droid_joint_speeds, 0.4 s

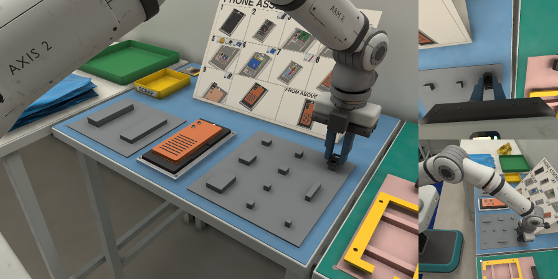R joints 12 58 67 0 55 -19, 730 -142 28, 0 0 -100, 12 -99 0, 19. Torso joints 487. Base. Camera 137 -374 450, 59 60 -54, 70 -71 -2

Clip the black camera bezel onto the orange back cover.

[-0.25, -0.33, 0.44, 0.00, -0.11, 0.25, 0.86, 0.000, 0.000, 0.000, 0.000]
